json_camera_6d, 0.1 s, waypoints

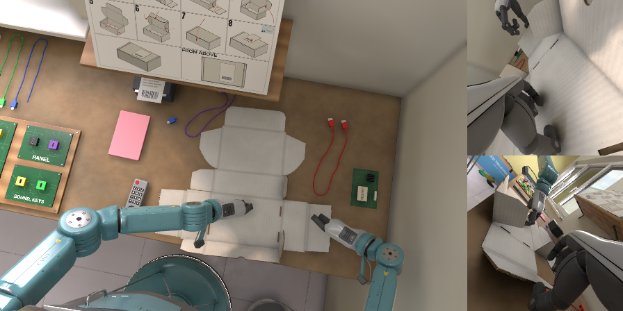R 265 200 1217, -20 -12 97, -81 -54 -24, 29, tips 15 16 107, 16 77 107, 6 44 74. L -5 160 1285, -3 0 100, -99 14 -3, 24, tips 14 -19 106, 17 -73 105, 6 -44 72. Base. Camera 1286, 0 -22 -98
{"right": {"position": [0.265, 0.200, 1.217], "rotation": [-0.555, 0.832, -0.016, -0.806, -0.542, -0.236], "gripper": 0.029, "thumb": [0.015, 0.016, 0.107], "index": [0.016, 0.077, 0.107], "middle": [0.006, 0.044, 0.074]}, "left": {"position": [-0.005, 0.160, 1.285], "rotation": [0.141, 0.990, 0.004, -0.990, 0.141, -0.030], "gripper": 0.024, "thumb": [0.014, -0.019, 0.106], "index": [0.017, -0.073, 0.105], "middle": [0.006, -0.044, 0.072]}, "base": [0.000, 0.000, 0.000]}

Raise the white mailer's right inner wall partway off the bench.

{"right": {"position": [0.240, 0.193, 1.204], "rotation": [-0.558, 0.830, -0.027, -0.798, -0.545, -0.256], "gripper": 0.026, "thumb": [0.018, 0.019, 0.106], "index": [0.016, 0.076, 0.108], "middle": [0.006, 0.044, 0.075]}, "left": {"position": [-0.007, 0.162, 1.294], "rotation": [0.143, 0.990, 0.004, -0.989, 0.143, -0.036], "gripper": 0.027, "thumb": [0.016, -0.018, 0.106], "index": [0.016, -0.075, 0.107], "middle": [0.006, -0.044, 0.072]}, "base": [0.000, 0.000, 0.001]}
